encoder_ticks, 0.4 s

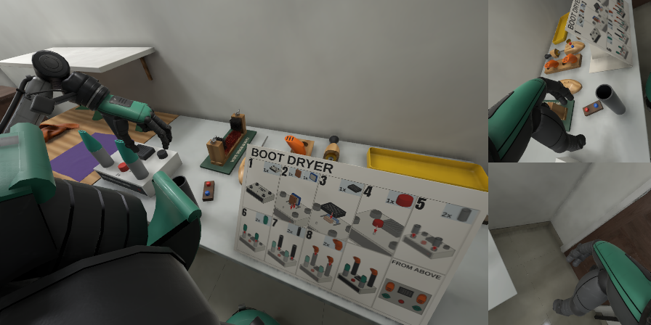R joints 90 93 -76 128 -120 82 -109, 437 -397 234, -1 1 -100, 82 -57 -1, 68, tips 15 5 124, 23 88 126, 6 88 125, -10 40 66, -21 39 60. L joints 129 139 -88 114 109 -100 -52, 191 529 255, 0 1 -100, -82 57 0, 62, tips 15 -8 124, 24 -85 126, 7 -85 126, -10 -40 66, -22 -39 60. Torso joints 238. Base. Head 46 38. Camera 116 62 535, 46 57 -68, 71 -69 -9
3070,3109,1184,3508,681,2984,811,68,15,5,124,23,88,126,6,88,125,-10,40,66,-21,39,60,3521,3628,1045,3345,3287,911,1455,62,15,-8,124,24,-85,126,7,-85,126,-10,-40,66,-22,-39,60,238,0,0,2048,2572,2481

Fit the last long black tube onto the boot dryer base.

3072,3110,1185,3508,683,2986,810,68,15,5,124,23,89,126,6,88,125,-10,40,66,-21,39,60,3445,3649,989,3454,3367,950,1339,62,15,-8,125,24,-86,126,7,-86,126,-10,-40,66,-21,-39,59,237,0,0,2048,2571,2481
